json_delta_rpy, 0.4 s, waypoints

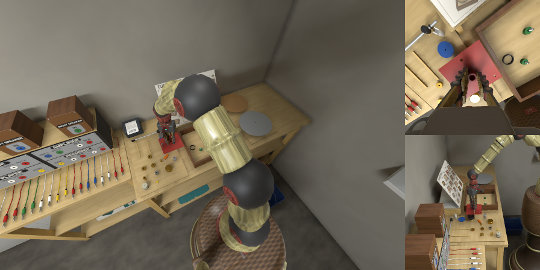R 610 130 121, 0 1 -100, -50 -87 -1, 22. Base. Camera 46 164 899, 54 -24 -80, -41 -91 0

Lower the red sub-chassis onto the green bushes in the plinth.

{"arm": {"position": {"x": -30.2, "y": -142.6, "z": -0.1}, "rotation": {"roll": -0.4, "pitch": 0.2, "yaw": 0.0}, "grip": 0.11}}
